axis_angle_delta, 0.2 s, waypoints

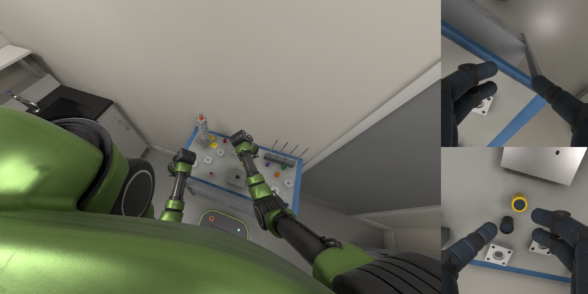R 515 2 121, 0 0 -100, -34 94 0, 35, tips 0 -27 145, 12 25 147, -12 25 147. L 283 340 102, 0 0 -100, -50 87 0, 35, tips 0 27 145, 12 -25 147, -12 -25 147. Base. Camera 95 24 954, 46 17 -87, 34 -94 0

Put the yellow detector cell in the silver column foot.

right position: -0.1 0.0 -0.9; rotation: -0.60 -0.80 -0.11 0.1; thumb: 0.0 0.0 0.1; index: 0.0 0.1 0.0; middle: 0.0 0.1 0.0
left position: 0.0 0.0 -0.9; gripper: 3.5; thumb: 0.0 0.0 0.0; index: 0.0 0.0 0.1; middle: 0.0 0.0 0.1
base: 0.0 0.0 0.0
